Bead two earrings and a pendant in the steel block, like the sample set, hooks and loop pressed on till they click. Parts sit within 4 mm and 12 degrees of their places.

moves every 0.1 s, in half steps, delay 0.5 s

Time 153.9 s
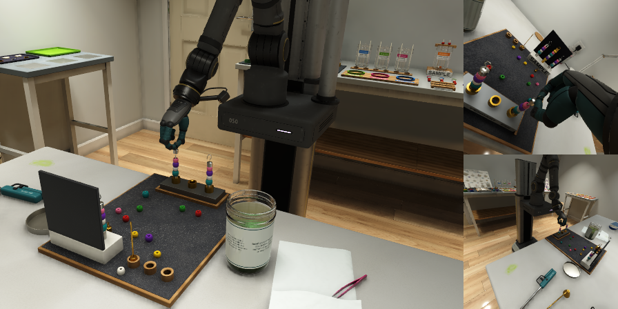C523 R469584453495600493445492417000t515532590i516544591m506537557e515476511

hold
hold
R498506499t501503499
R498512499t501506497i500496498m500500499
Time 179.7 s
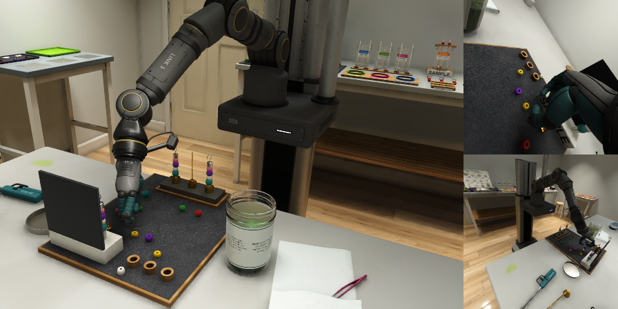C523 R457601403501600496499496400012t514522591i514557592m505537562e496513481

R500538500t500503500i500497500
R500534500t500505500i500495500
R499528502
R499518502i500495500
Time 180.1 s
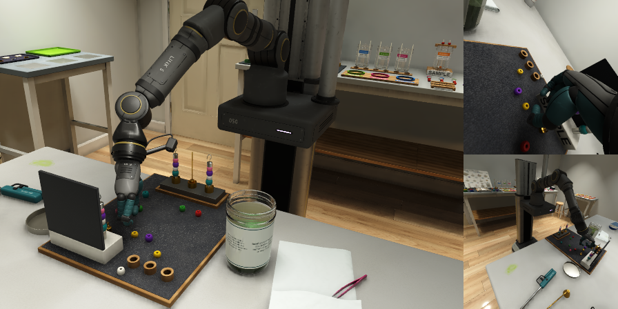C523 R457603403500600495500495400012t514522591i514557592m505537562e496514481

Ri500497500
Rt500501500
Rt500498499i500499499
Rt500499499i500497498m500500498
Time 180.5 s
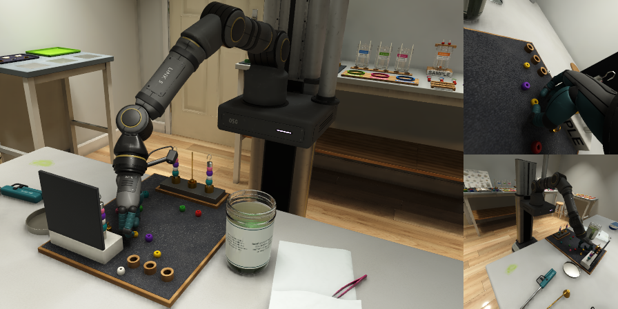C523 R457609403500600495500495400007t514525591i515553592m505537562e494518480

R499500502i500498499m500500497
R503484508500504500500t500501500i500498500
R509468516500506500500m500500498
R521452540500512500500t501502500m500500498
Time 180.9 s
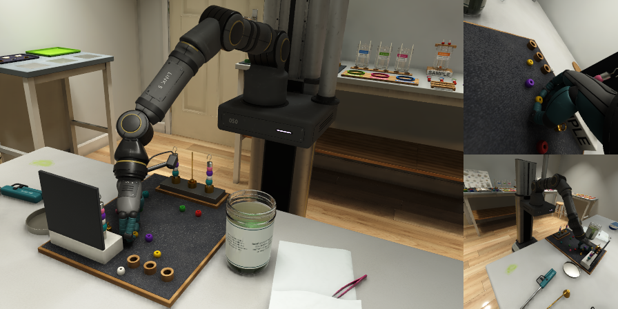C523 R457611403500600495500495400004t514527590i515551592m505537562e494519480

R533444564500516500500i500498499
R542438585500518500500e510386564
R549438594500520500500t500502499i500497499e514390574
R550438597500520500500
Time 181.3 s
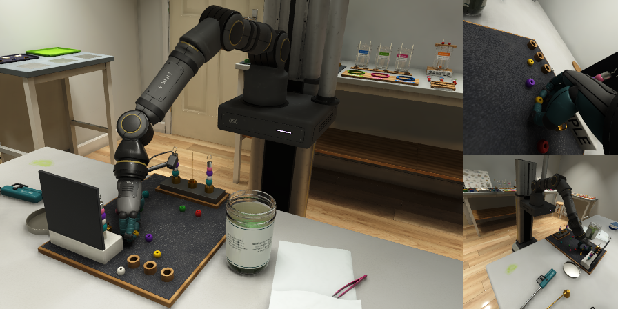C523 R457610404500600495498495400004t514526590i515549591m505537559e495516481

R552440598502520501500
R550438597503520499500
R551440595503520499500
R548442592501518498500
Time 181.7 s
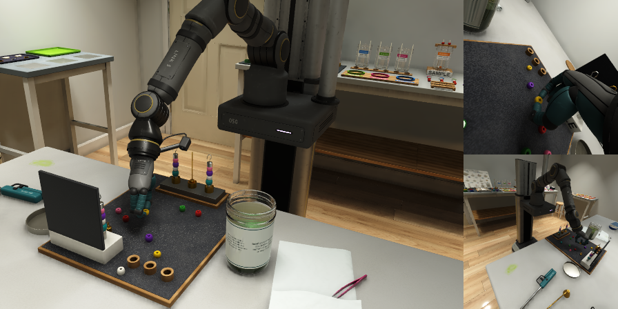C523 R463600415500600494489494401004t515526590i515549591m505537558e497497490

R547448585501518498500
R535470565501514498500
R522494543
R511508521500504500500
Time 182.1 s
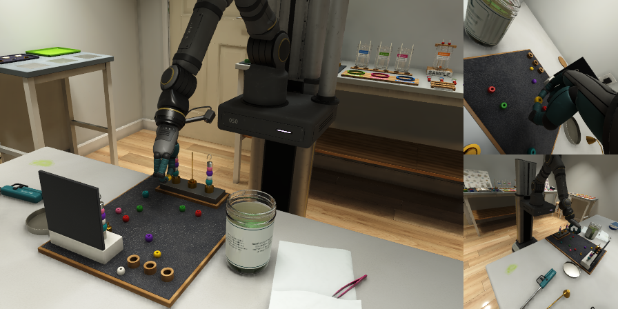C523 R471589432498600495476494403004t514526590i515549592m505537558e505482504

hold
hold
hold
hold
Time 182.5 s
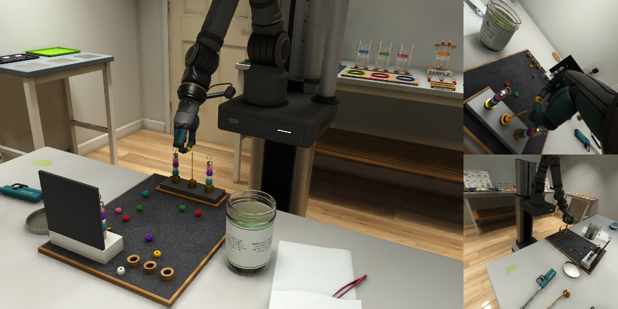C523 R479581446498600495467494406004t514526590i515549592m505537558e514475514

R498508499
R498518499
R500532500
R500544500
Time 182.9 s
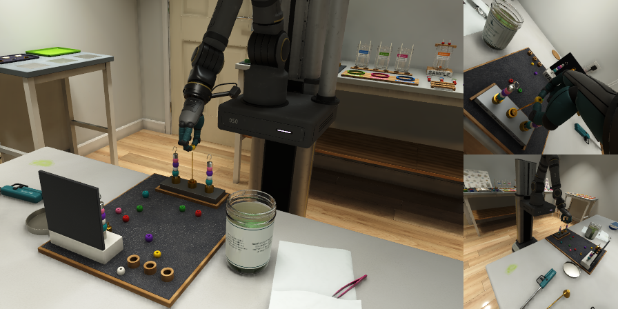C523 R480582447498600494466494406004t514526590i515549592m505537558e515474514

R498556499
R498562499i500498500
R498560499t500501500i500499500
R498550499t500499500i500501500
